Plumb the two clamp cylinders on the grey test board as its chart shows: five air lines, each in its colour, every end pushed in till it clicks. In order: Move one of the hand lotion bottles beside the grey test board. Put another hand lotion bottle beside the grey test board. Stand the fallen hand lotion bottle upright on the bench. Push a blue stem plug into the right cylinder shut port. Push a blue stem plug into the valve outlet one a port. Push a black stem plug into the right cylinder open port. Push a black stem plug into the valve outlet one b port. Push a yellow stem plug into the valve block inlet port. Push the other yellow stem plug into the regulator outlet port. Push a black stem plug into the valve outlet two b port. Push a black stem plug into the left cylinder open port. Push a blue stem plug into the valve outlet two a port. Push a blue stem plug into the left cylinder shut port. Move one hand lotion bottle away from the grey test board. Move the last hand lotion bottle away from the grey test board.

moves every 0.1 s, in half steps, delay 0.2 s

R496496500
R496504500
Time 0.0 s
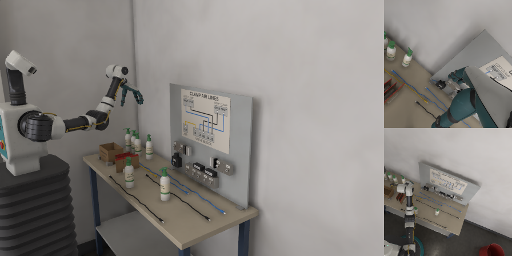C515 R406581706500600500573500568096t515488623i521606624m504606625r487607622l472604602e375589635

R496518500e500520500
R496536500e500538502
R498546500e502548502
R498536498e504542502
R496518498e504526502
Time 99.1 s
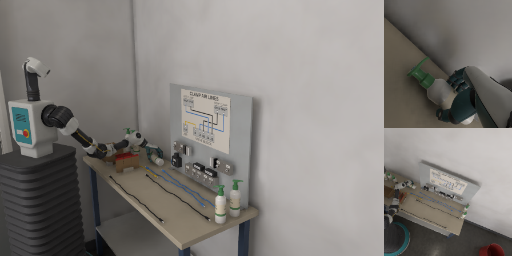C515 R432694773524597491582485555049t515513625i521578626m504577626r487576622l472579609e351653702

Rt500507499i500496499m500497499r500499500l500496500
Rt501519496i500491498m500494498r500497499
Rt502530493i500485497m500491498r500495499
Rt502531492i499483496
Rt502532492i499481496m501490498l500498500
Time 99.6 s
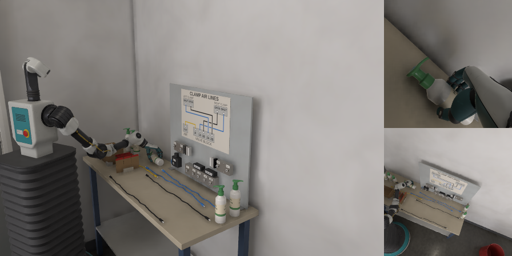C515 R432694773524597491582485555044t515516624i521575626m504576625r487575622l472573609e351653701

hold
hold
R496484500504500502500
R496472498508500503500
R498454496513498507500
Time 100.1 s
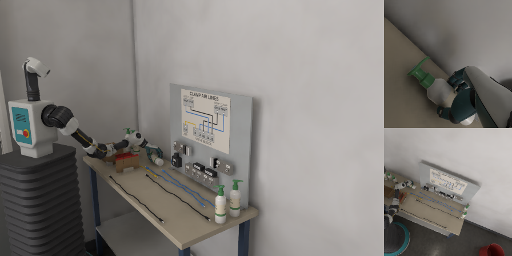C515 R432694773523597492582485555043t516517624i521575626m504575625r487574622l472571609e351653701

R498446496513496509500
R498456498508498505500
R496478498
R496492500
R496494500500500500500
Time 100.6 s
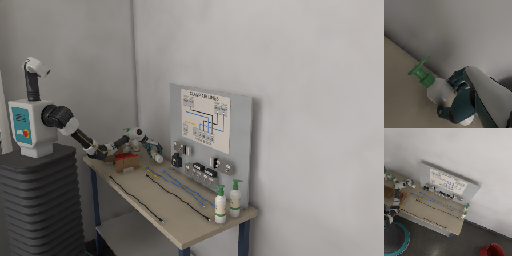C515 R432686773519598500582485555043t516516624i521575626m504575625r487574622l472571609e352654699

hold
R496492498502500502500
R496486498508498505500
R494480500513496509500
R492478501517496513500
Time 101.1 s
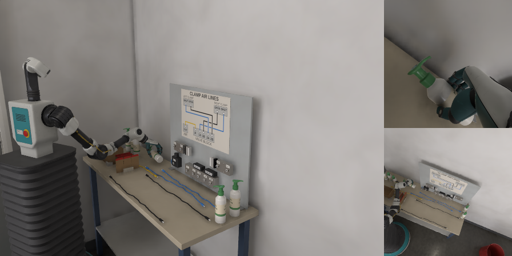C515 R431685773517599502582485555043t516516624i521575626m504575625r487574622l472571609e352654698

R490476501519496515500
R490472501523496518500t500532491r501495499
R490470503526496520500
R488470503530496522500
R486470505532494524500
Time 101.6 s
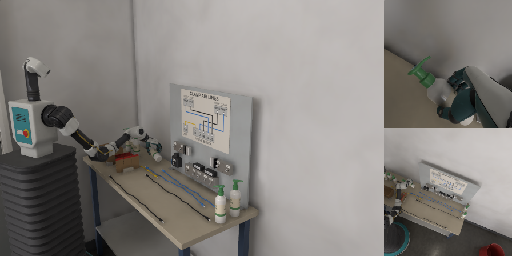C515 R429680775502598520582487555043t516517624i521575626m504575625r488574622l472571609e356656693

R487470507532494526500
R489474507532492526500
R489478509532494526500
R487482509532494524500
R485484513532492524500
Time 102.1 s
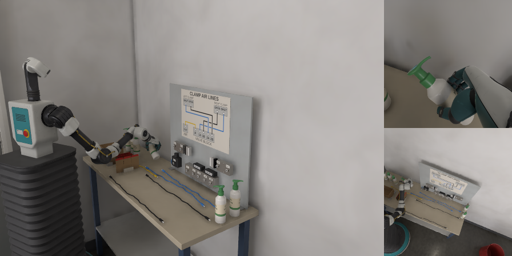C515 R426675778480587546582489556043t515517624i521575626m504575625r488574622l472571609e363656684

R487490513532492526500
R489494515532492526500
R489500517532490526500
R489502517530490526500
R491506517528490526500
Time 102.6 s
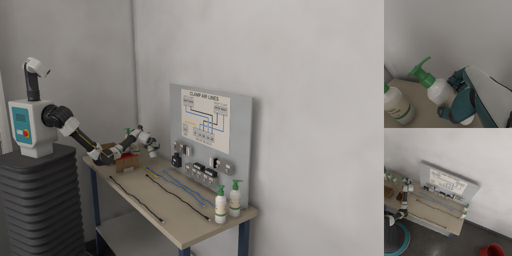C515 R422673783459564565580491559043t515517624i521575626m504575625r488574622l472571609e367655678

R493508517528490524500
R493508517526490522500
R493506515522492520500
R493506513520492519500
R495506510517494517500
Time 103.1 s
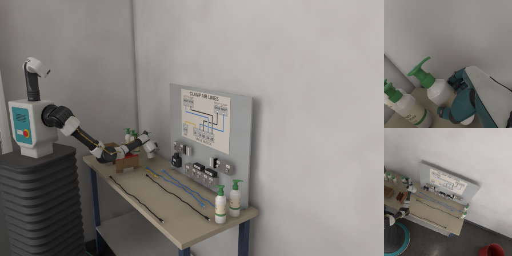C515 R420675787443538573576493564043t515517624i521575626m504575625r488574622l472571609e372651680

R495504508513494513500
R494502506511496511500
R494498504507496508500
hold
hold
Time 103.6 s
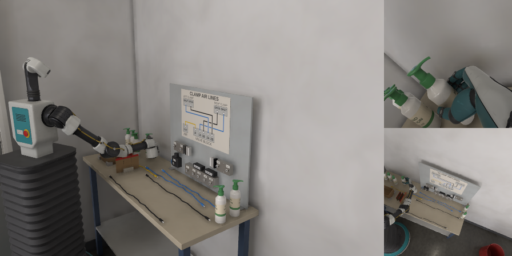C515 R419676790436522573574495567043t515517624i521575626m504575625r488574622l472571609e375646686

Rt503532491m500490497r500495499
hold
hold
hold
hold
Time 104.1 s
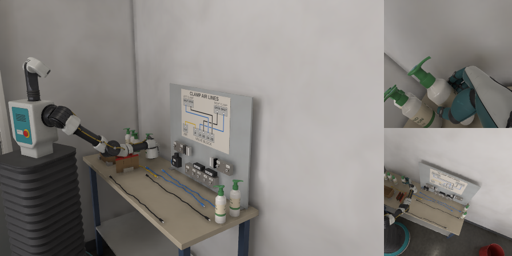C515 R419676790435522573574495567043t515517624i520575626m504575625r487574622l472571609e375645686

R496492496
hold
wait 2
R496500500
R496506500498502498500
R496510500
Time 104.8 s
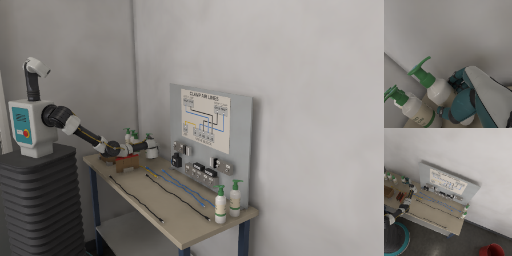C515 R419676790435522573574495567043t515517624i520575626m504575625r487574622l472571609e375645686

R496510498
R496508498498500500500
R498504498
hold
R496500498
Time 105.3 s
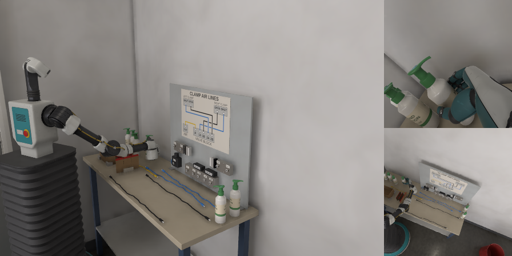C515 R419679790436524573575495566043t516517624i521575626m504575625r487574622l472571609e375644688

Rt500531491i500481495
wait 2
Rt500516498i500490499m500495499r500498500
Rt500501500i499500500m500500501r500501500
Rt500498500i500502500m500502500r500502500l500502500
Rt500497500i500504500m500504500r500504500l500505500
Rt499491499i500510499m500510499r500510500l500515500
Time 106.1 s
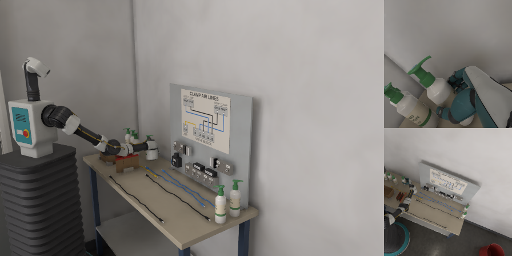C515 R419680790436524573574495567047t517515624i521577626m504576626r487575622l472571609e375644688

R496496498t499485499i500516499m500516499r500516500l500519499
Rt499489500i500512500m500512500l501514498
Rt499495500i500505500m500505500l501505499
Rl501502499
hold
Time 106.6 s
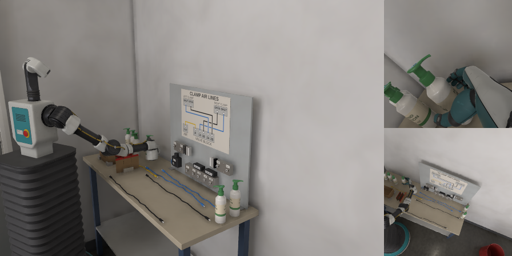C515 R419680790436524573574496567076t516501624i521592625m504592625r487592622l473590609e375644688

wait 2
R500494494500500498500
R507494485498500498500
R516488473494502496500
R525480464490504495500
R529476460485506493500
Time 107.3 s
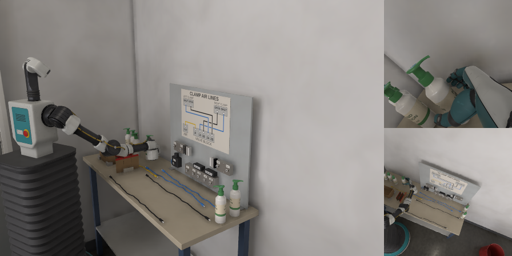C515 R421680787437526573575496566075t515501624i521592625m504592625r487592622l473591608e376645685

R527474464483508491500
R518480475485506491500
R507486489492504495500
R498494498
hold
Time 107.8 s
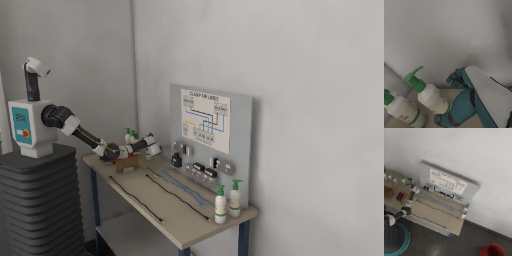C515 R428676780442539572578499563075t515501624i521592625m504592625r487592622l473591608e376648677

hold
R492494497496506498500
R488492495494514496500
R483492493492520495500
R484490495491522493500
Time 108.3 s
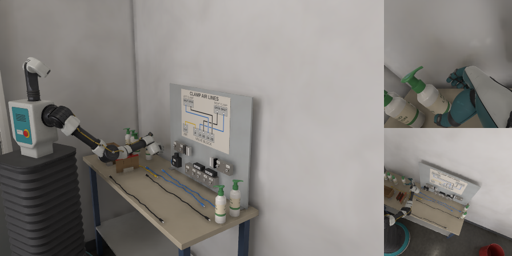C515 R427676780446541574581500559075t515501624i521592625m504592625r487592622l473591608e374651675

R482490495489524493500
R480490496490526495500
R480490496488528495500
R480490498488530495500
R480490500486532495500
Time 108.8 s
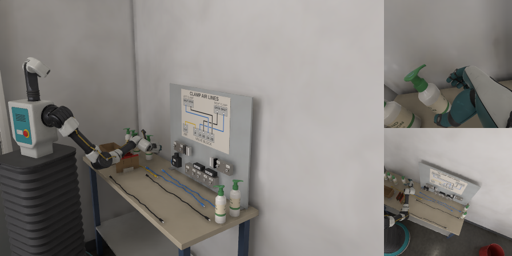C515 R424675779465551579591500541075t515501624i521592625m504592625r487592622l473591608e363660671

R478492500486534495500
R478492502486534497500
R478496504488532499500
R480498506488530499500
R483498507490528499500
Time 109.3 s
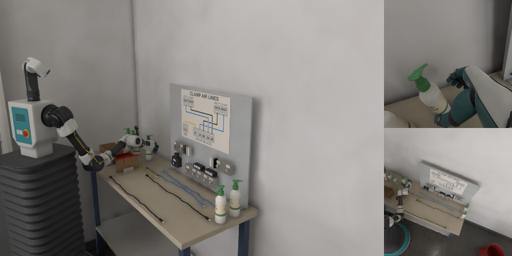C515 R420674779489561579599501513075t515501624i521592625m504592625r487592622l473591608e349665678

R485498509492526499500
R485500509492526499500
R487502511494524500500
R489504515496522500500
R491506519496520500500
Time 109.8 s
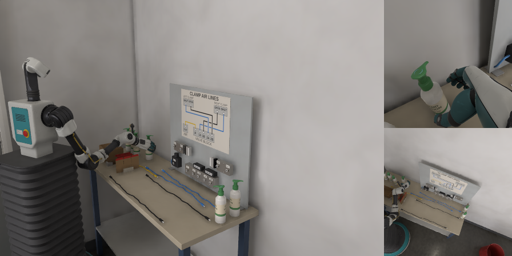C515 R418675781508566574599500490075t515501624i521592625m504592625r487592622l473591608e340665687

R494508521496518500500
R498506524498516500500
R500508526500514500500
R500506526500512500500
R500506524500510500500
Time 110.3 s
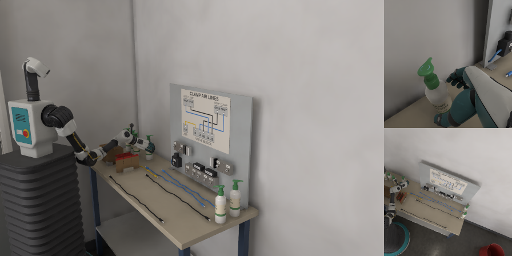C515 R417677787519568571597500475075t515501624i521592625m504592625r487592622l473591608e337661696

R499502514
R498500506
hold
R498496498t500507500i500494500m500495500r500495500l499495501
Rl499495501
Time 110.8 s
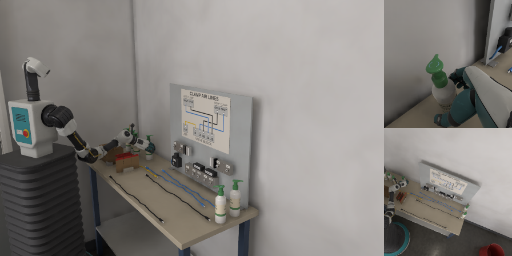C515 R418679790522568570595500470075t515501624i521592625m504592625r487592622l473591608e337659699

Rt500507500i500494500m500495500r500495500l499497500
Rt500506500i500494500m500495500r500495500l499501499
Rt500506500i500494500m500495500r500495500l499503498
Ri500495500m500495500r500495500l499503498
Rt500505500i500495500m500495500r500495500l499508498
